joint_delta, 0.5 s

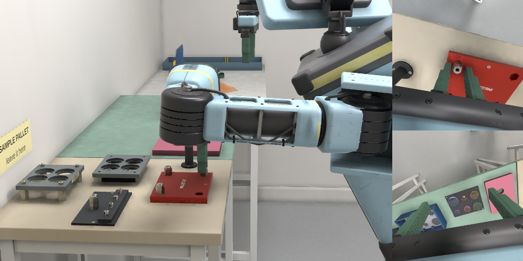R joints 25 120 28 110 126 -99 31, 375 -398 247, 0 0 -100, 0 100 0, 110. L joints 124 20 -89 109 95 -90 96, 427 32 41, 0 0 -100, -13 99 -1, 25. Torso joints 384. Base. Camera 127 1398 511, 22 -94 -26, -98 -22 -2

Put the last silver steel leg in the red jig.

R500499500500500500500500 L508584524435509458269500
